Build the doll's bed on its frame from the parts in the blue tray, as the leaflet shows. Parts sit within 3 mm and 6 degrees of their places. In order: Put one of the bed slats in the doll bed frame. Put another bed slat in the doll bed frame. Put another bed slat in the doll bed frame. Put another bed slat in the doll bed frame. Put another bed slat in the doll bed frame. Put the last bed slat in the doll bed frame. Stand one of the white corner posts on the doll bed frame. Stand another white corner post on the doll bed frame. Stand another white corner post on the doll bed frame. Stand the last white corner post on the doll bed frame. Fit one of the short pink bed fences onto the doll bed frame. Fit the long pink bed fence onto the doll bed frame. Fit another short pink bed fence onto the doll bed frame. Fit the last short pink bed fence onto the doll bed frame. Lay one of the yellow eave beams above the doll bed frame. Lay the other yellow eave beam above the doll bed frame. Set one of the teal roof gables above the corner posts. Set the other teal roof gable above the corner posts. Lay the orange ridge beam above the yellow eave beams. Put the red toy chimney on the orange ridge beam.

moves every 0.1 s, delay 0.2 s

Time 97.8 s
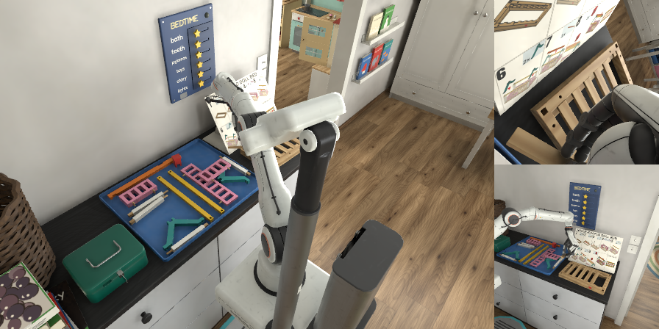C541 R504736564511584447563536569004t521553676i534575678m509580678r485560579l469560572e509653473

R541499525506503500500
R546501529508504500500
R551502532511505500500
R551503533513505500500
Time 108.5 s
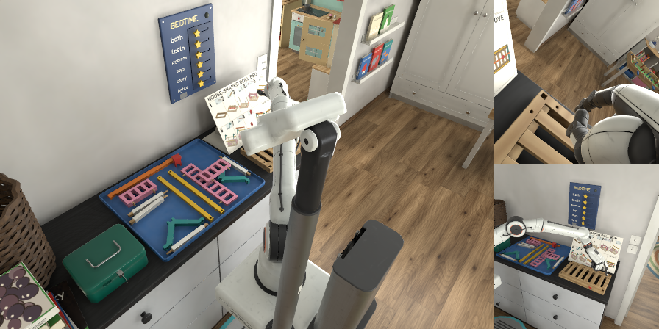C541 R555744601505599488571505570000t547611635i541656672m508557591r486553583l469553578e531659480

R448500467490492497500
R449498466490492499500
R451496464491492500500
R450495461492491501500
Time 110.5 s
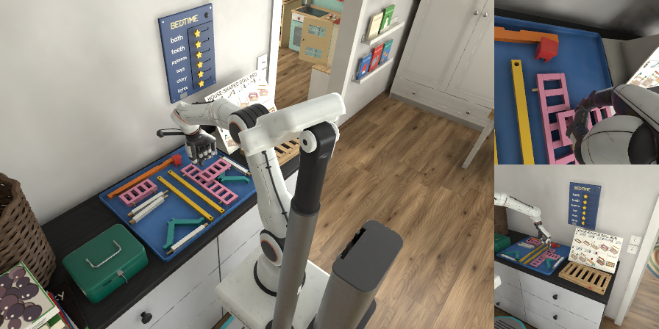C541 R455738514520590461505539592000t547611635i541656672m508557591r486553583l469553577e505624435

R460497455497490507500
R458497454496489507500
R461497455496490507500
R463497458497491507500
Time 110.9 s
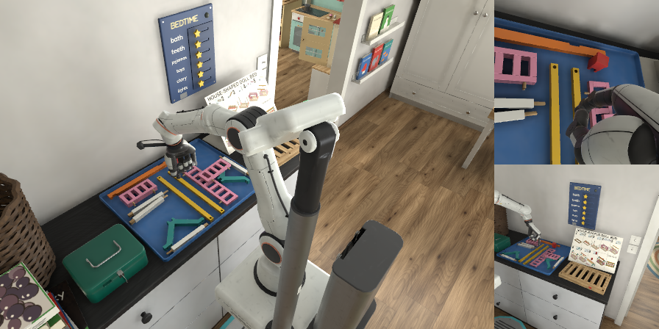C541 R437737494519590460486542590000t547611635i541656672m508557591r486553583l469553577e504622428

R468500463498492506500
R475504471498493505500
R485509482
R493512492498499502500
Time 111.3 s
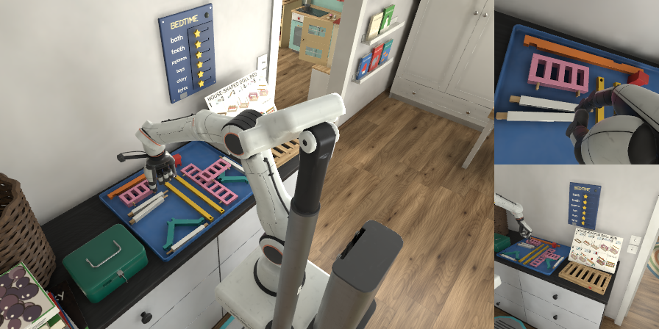C541 R421737476518590460470543585000t547611635i541656672m508557591r486553583l469553577e502621423

R498508497499500502500
R501503499
hold
hold
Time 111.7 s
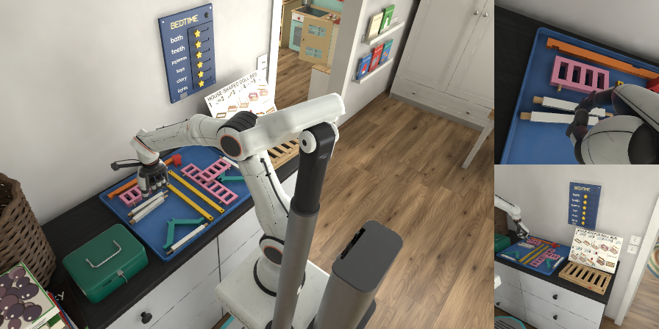C541 R416741471517590459466544583000t547611635i541656672m508557591r486553583l469553577e499622423

hold
hold
R502499501
hold
hold
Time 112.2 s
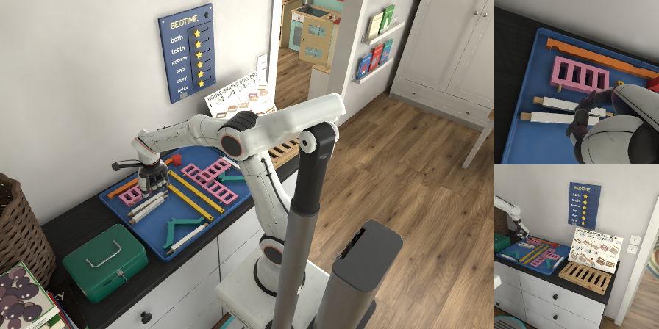C541 R416741471516590459466544583000t547611635i541656672m508557591r486553583l469553577e500622423

hold
R501506500
R500513500500499499500
R501515500
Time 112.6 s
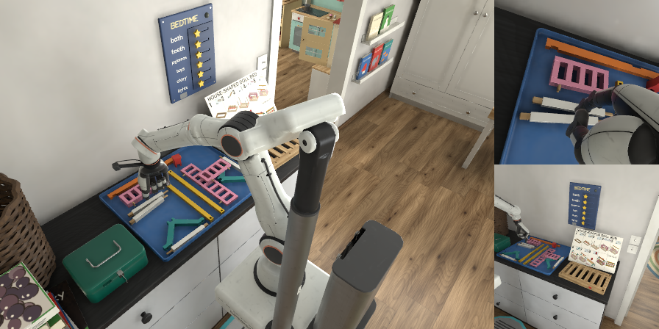C541 R416741471516590459466544583000t547611635i541656672m508557591r486553583l469553577e500622423

R501511500
R502505500
R501501500
hold
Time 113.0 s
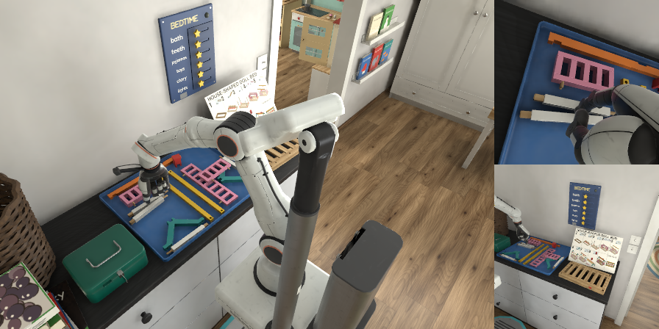C541 R416747471518590459465545583000t547611635i541656672m508557591r486553583l469553577e497624424

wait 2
R502500499
R502501499
R501502500
R501502500
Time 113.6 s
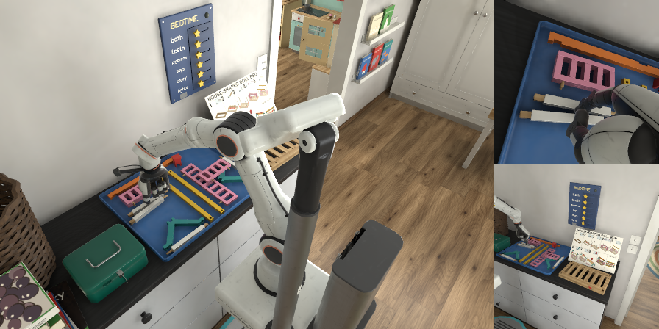C541 R416748471517590459465544583000t547611635i541656672m508557591r486553583l469553577e497624425

R501502500
R501499499
hold
hold
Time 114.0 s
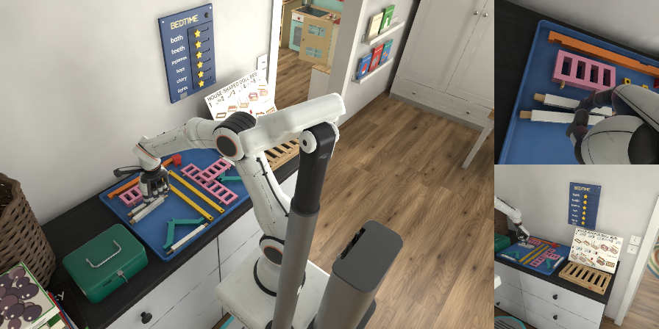C541 R416748472517590460465544583000t547611635i541655672m508557591r486553583l469553577e497624425

hold
R502499500
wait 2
R501500500
R501501500
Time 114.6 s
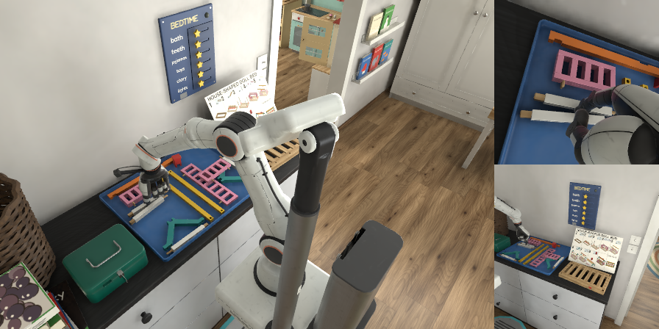C541 R416748471517590459465544583000t547611635i541656672m508557591r486553583l469553577e497624425

R501502500
R502503500
R501499500
R502499499
R501499499i500502500
hold
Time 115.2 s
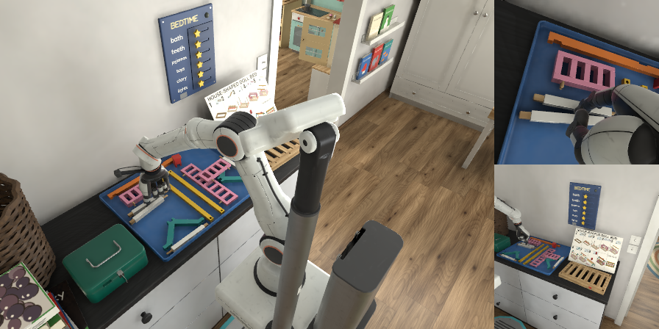C541 R416748472517590460465543583000t547611635i541655672m508557591r486553583l469553577e497624425

hold
hold
R502494500
R502488499i500501499
R501486500500501500500i500500499
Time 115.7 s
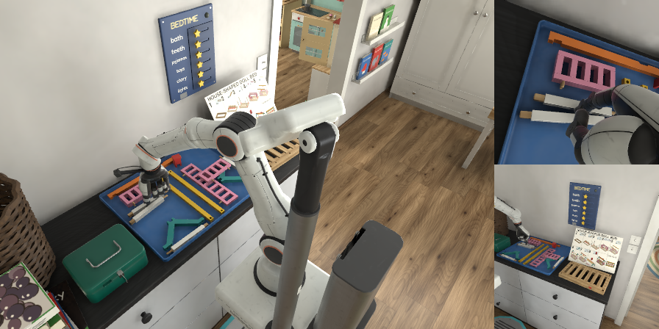C541 R416748471517590460465544583000t547611635i541656673m508557591r486553583l469553577e497624425

R501488499i500499500
hold
R501497500
hold
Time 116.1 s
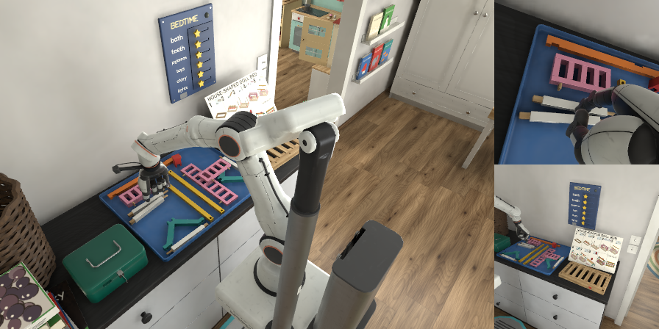C541 R416744471517590460466544583000t547611635i541656672m508557591r486553583l469553577e499623423

hold
R494497492
R487496483
R479494475500500499500
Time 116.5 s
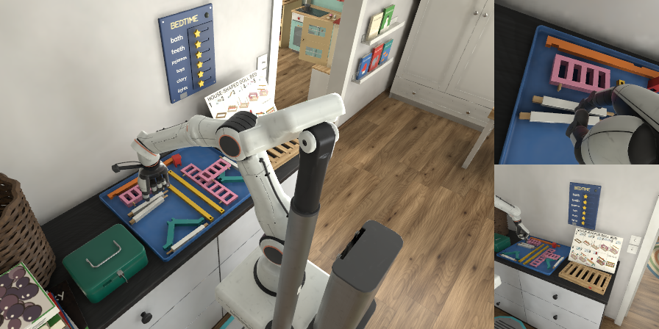C541 R416743471517590459466544583000t547611635i541656672m508557591r486553583l469553577e499623423

R475494471
R476497472
R481502476
R489507485
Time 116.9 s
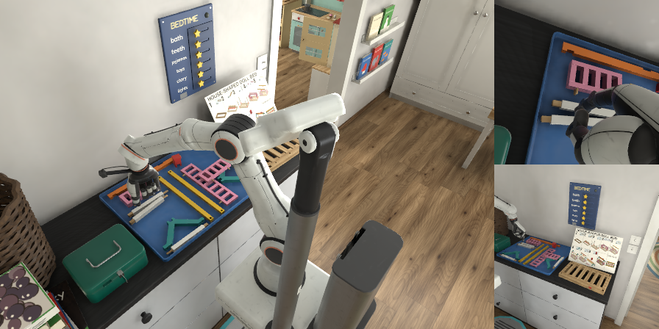C541 R407741462518590460467544583000t547611635i541656672m508557591r486553583l469553577e495624421

R495510493
R500507498
hold
hold
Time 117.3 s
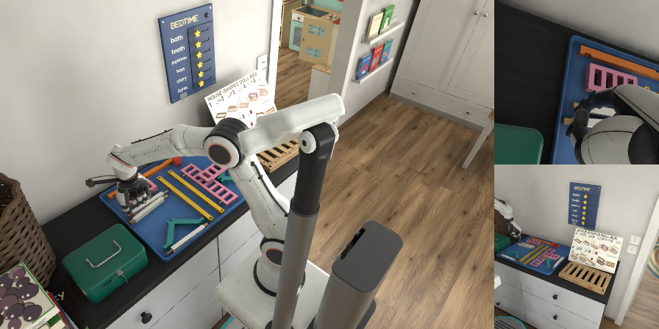C541 R401744455518590460467544583000t547611635i541656672m508557591r486553583l469553577e491626420

hold
R501504501
R501509501501500501500
R502510500
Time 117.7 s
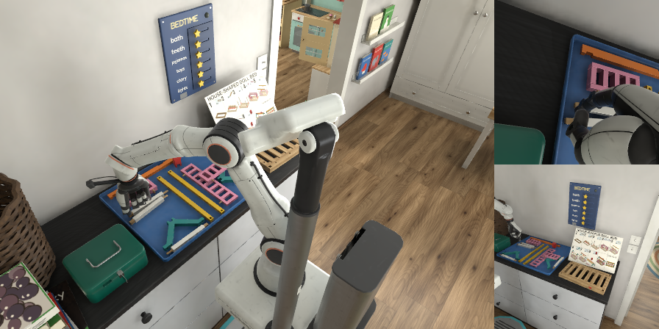C541 R401745455518590459467544583000t547611635i541656672m508557591r486553583l469553577e491626420

R502508500
hold
hold
hold
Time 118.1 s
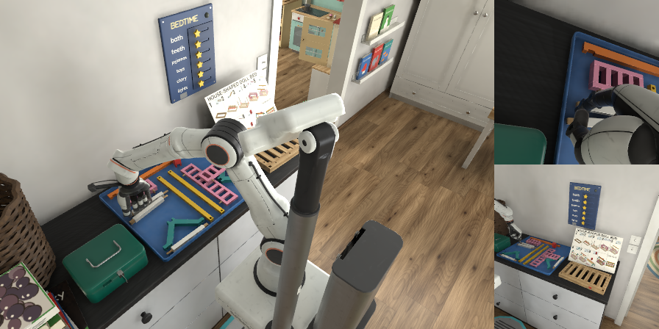C541 R401749455517590460466544583000t547611635i541656672m508557591r486553583l469553577e489626420

hold
hold
R501501500
R501502500
R502502500
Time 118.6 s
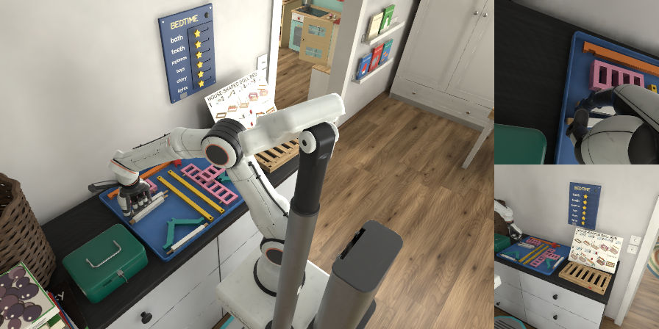C541 R401749455517590460466543583000t547611635i541656672m508557591r486553583l469553577e489626420

R502501500
R502502500
hold
R501501500
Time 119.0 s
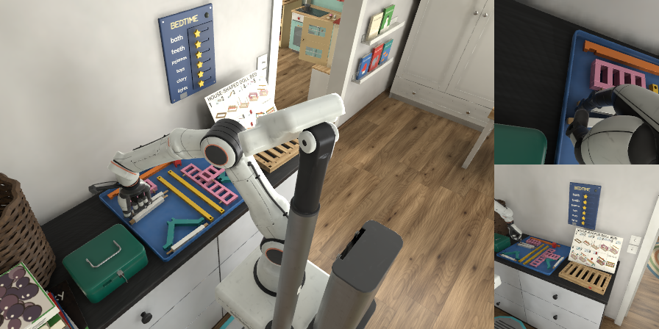C541 R401750455517590460466543583000t547611635i541656672m508557591r486553583l469553577e489627421

R501499500
hold
hold
R504499502
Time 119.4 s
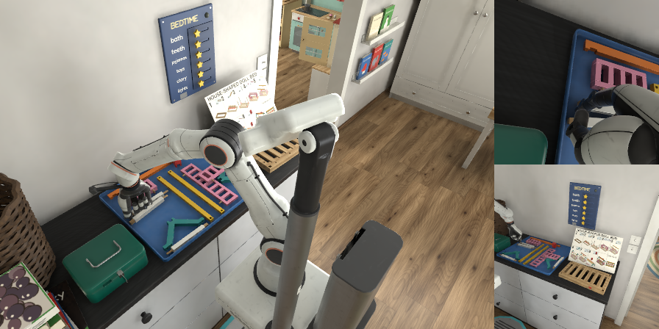C541 R401751455517590460466543583000t547611635i541656672m508557591r486553583l469553577e489627421

R507499504
R508499505
R508499505
R508499505
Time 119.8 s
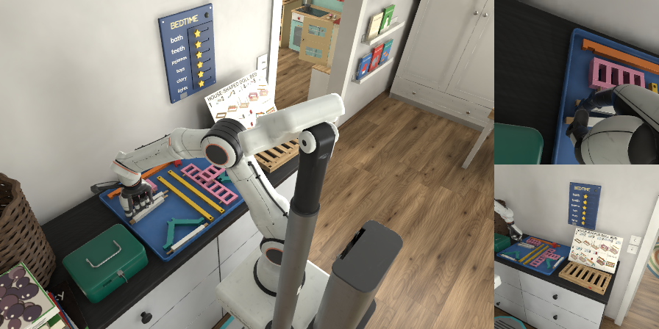C541 R403751456517590460466543584000t547611635i541656672m508557591r486553583l469553577e489627421

R507499504
R507499504
R508498505
R508498506
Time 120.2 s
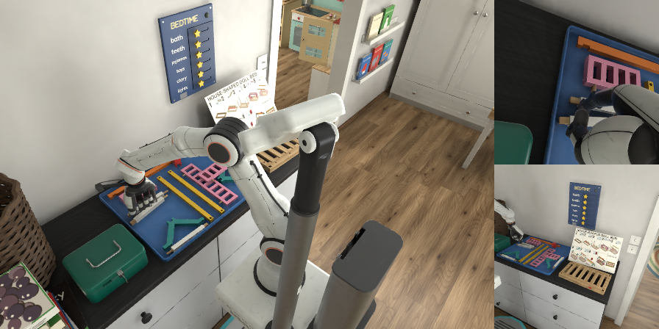C541 R405751458517590460466543583000t547611635i541656672m508557591r486553583l469553577e491626421

R508499507
R508499507
R508499507
R508499507
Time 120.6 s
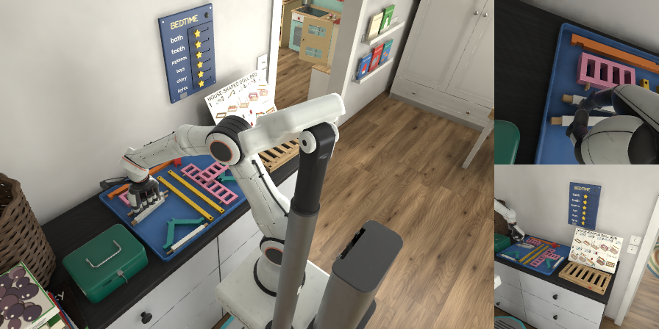C541 R408751461517590460466544583000t547611635i541656672m508557591r486553583l469553577e492625422

R508499507
R508499506
R508499507
R508499507
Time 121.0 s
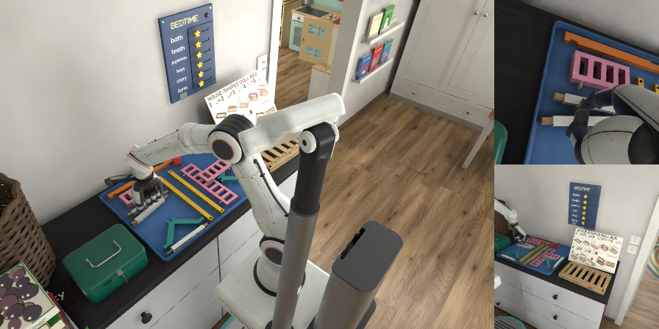C541 R411751464517590460466544583000t547611635i541656672m508557591r486553583l469553577e494625423

R508499507
R508499506
R508498507
R508498507
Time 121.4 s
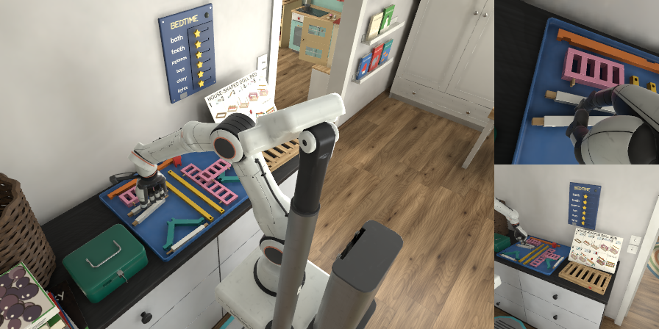C541 R414751467517590460466544583000t547611635i541656672m508557591r486553583l469553577e495624423

R508499506
R508500504
R508500502
R507499500
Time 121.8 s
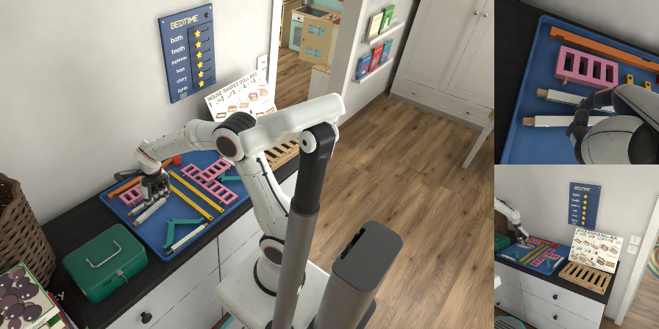C541 R417751470517590460466544583000t547611635i541656672m508557591r486553583l469553577e497624424

R507499499
R509499497
R511499495
R508499496
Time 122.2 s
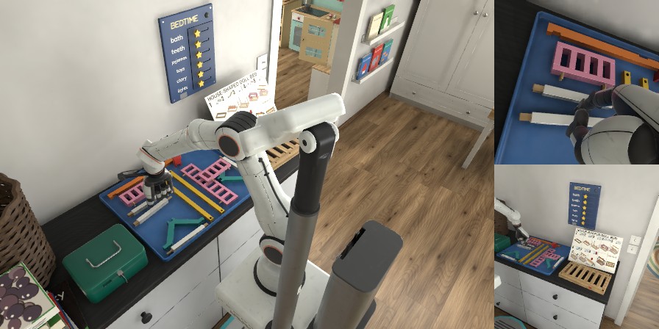C541 R420751470517590460466543583000t547611635i541656672m508557591r486553583l469553577e498623424

hold
hold
hold
R500488500
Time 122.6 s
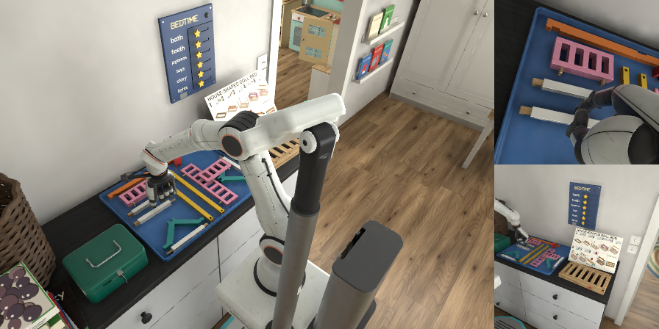C541 R422751469517590460466543584000t547611635i541656672m508557591r486553583l469553577e500622423

R500479500
R500477501
R500483500
R500489500
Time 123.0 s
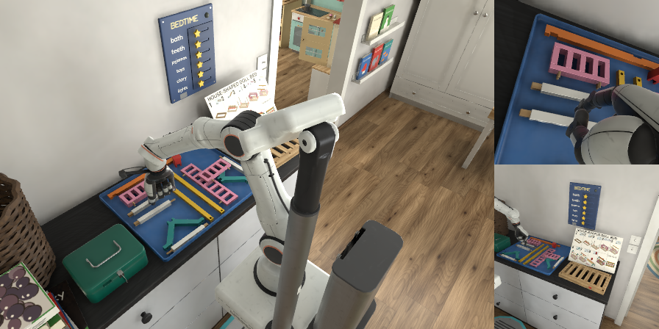C541 R422745469517590460466543584000t547611635i541656672m508557591r486553583l469553577e502621422

hold
R501500500
hold
hold
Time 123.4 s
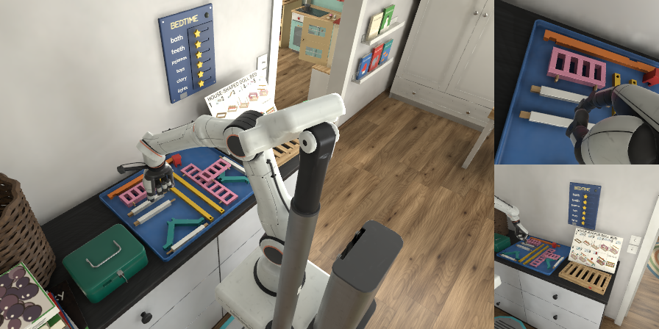C541 R421742469517590460466543584000t547611635i541656672m508557591r486553583l469553577e503620421

hold
Rt500497502
Rt498478523i498498502m500498517r500501501
Rt492444541i495496504m499515557r500501502l500500501
Rt484406538i494493504m500560579r500502506l501500502
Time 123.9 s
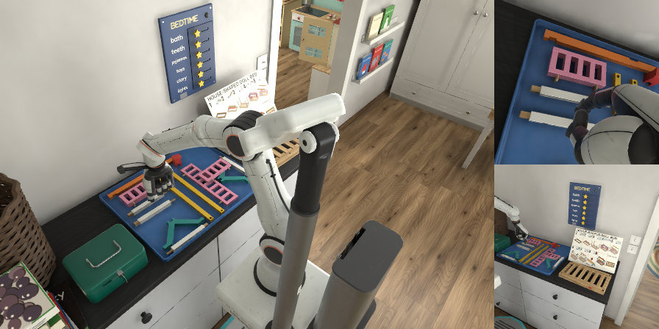C541 R421742469517590460466544583000t547609637i541656672m508556592r486553583l469553577e503620421

Rt482410519i495492504m501589561r500501506l501502505
Rt483435500i498497501m502571524l501501505
Rt490468494r500501502
Rt495485495m500511499r500501502l501500502
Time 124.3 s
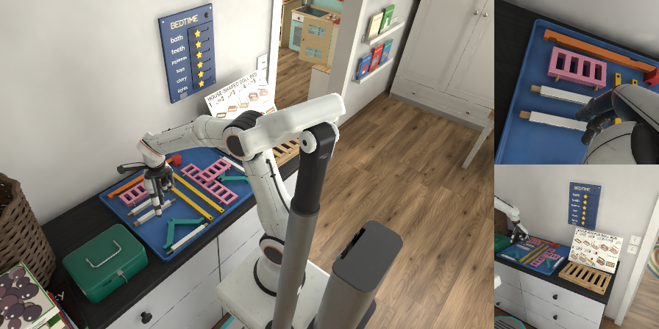C541 R421742469517590460466544583110t529507681i534648677m508628678r486555590l470555581e503620421

Rt498493498i500504499m500505500l501501502
Rr500501502
Rt500499500
R501498500t500508502i500497501m500498500r500501502
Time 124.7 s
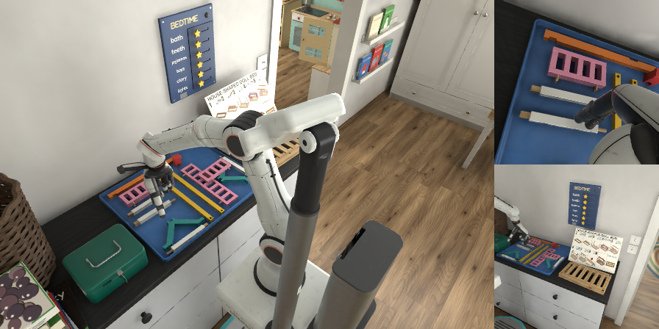C541 R421742469517590460466544583136t521484675i534647678m509649678r486556592l470555584e503620421

R495493500503498502500t500513502i500491501m500492500
R489487500506497503500t500515501i500487501m500488500
R485482500508496504500t500511500i500490500m500488500
R483481500508495505500t500509499i500491499m500488500
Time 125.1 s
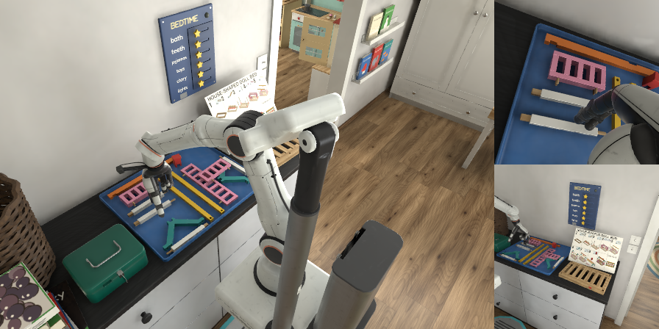C541 R419740469516591463464540584126t521495677i534640679m509643678r486557594l470555585e503620420

R485483500507496505500t500511500i500490500m500488500
R491488500505498504500t500512500i500490500m500488500
R495493500t500512500i500488500m500488500
R499497500501499501500t500510500i500489500m500488500
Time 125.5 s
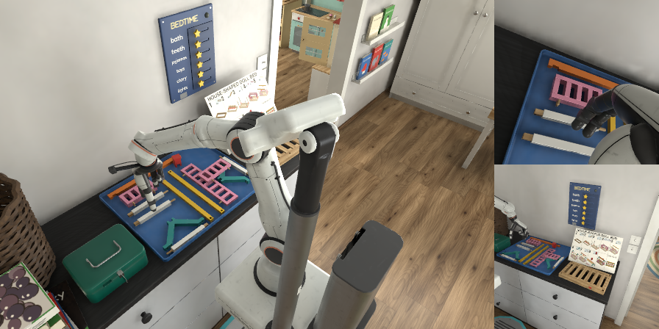C541 R412734470512596474457529586096t521509677i534626678m509627678r486557594l470555585e506619417

Rt500509500i500489500m500488500
Rt500509500i500488500m500488500
Rt500509500i500488500m500488500
Rt500509500i500487500m500488500
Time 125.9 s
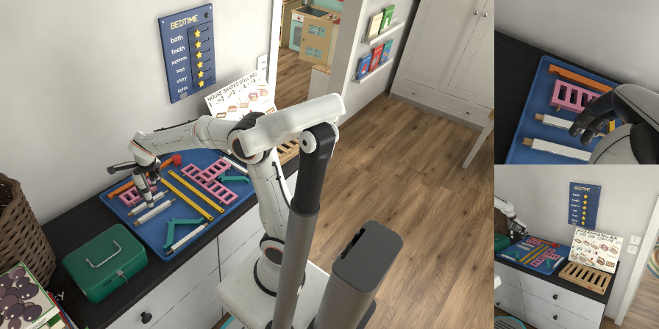C541 R411733470511596476455527585068t521522677i534612678m509611678r486557594l470555585e506619416

Rt500509500i500487500m500488500 B498494500
Rt500510500i500488500m500489500 B494482500
Rt500511500i500493500m500495500 B489469500
Rt500500499i500498500 B485460500
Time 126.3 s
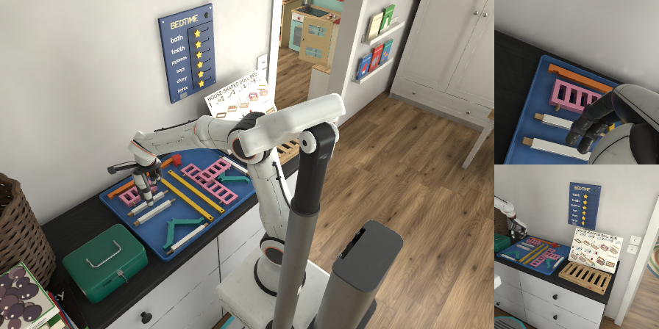C541 R412733471512596476456527585040t521534677i534594678m509595678r486557594l470555585e507619417

Rt500503499i500497499m500496499r500500498l500500498 B481451499
Rt500502500i500499500m500498500r499500500l500500499 B479445499
B479442500
Rt500499500l500500501 B479442500
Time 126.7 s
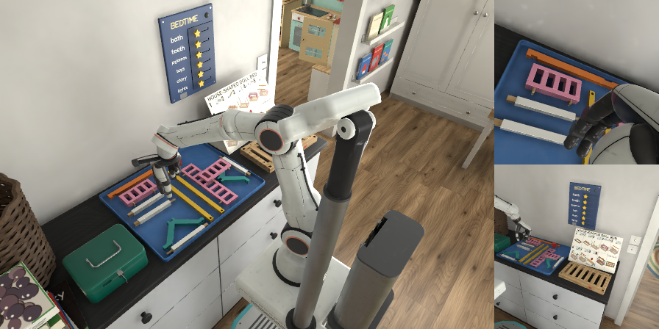C541 R431733481512596476456527586028t521540676i534589678m508589678r486557593l470556584e523619425

Rt500503499i500498499m500498499r500501499l500500499 B479444500
Rt500502500i500500499m501500500r500501500l501500500 B481449500
Ri500501500l501500500 B484456499
R501499500r500500501 B488467499
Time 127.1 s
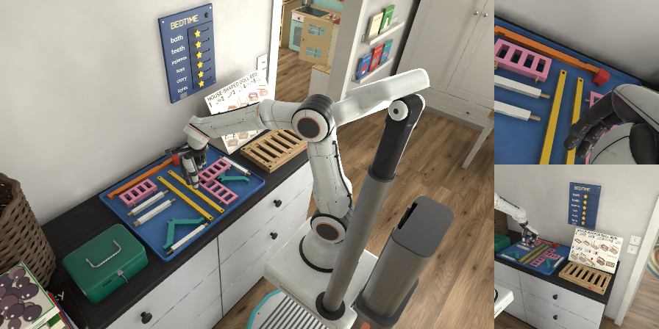C541 R454733494511596476456527585024t522543676i534588678m509588677r486557593l469556584e546619438

B492479500
B496491500
hold
hold
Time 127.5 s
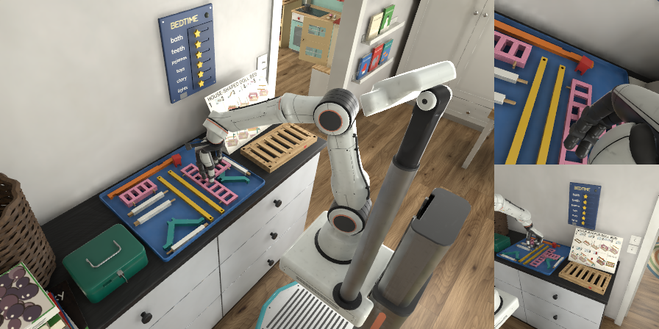C541 R467732501511596475456527586025t522543677i534590678m509589678r486557594l470556584e561619446

hold
hold
R491502497502498501500
R478506494504495502500
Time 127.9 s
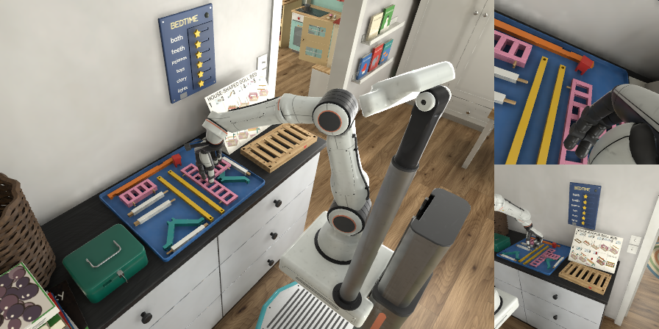C541 R466733500511596476456527586025t522543677i534590678m509589678r486557594l470556584e561619446

R464510490505493503500
R455512489507491504500
R449514486508490505500
R447515485508489506500
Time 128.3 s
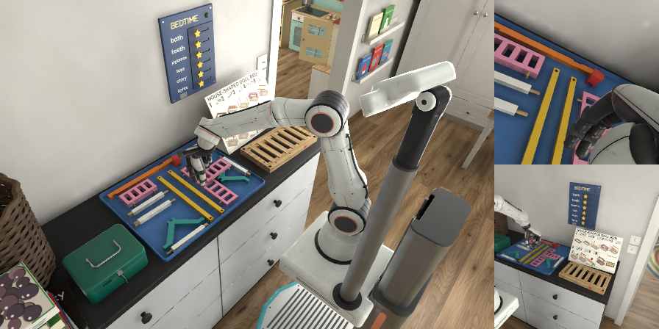C541 R455736498510598482448521583025t522543677i534589678m509589678r486557594l470556584e556620446

R447515485508489507500
R453514487507490507500
R463517490505492506500
R475521493504494505500
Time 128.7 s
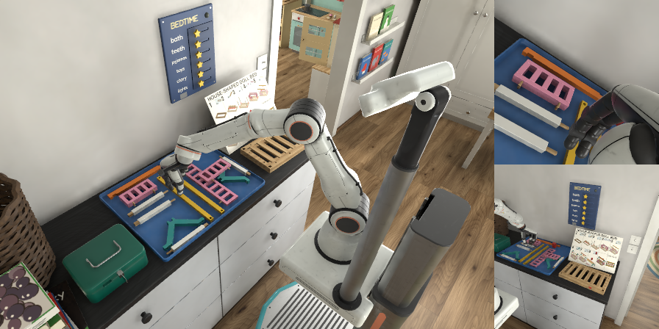C541 R431743493506600495434507575025t522544677i534589678m509589678r486557594l470556584e542627447

R488519497502497504500
R496515499501499503500
R501508501
R502502500
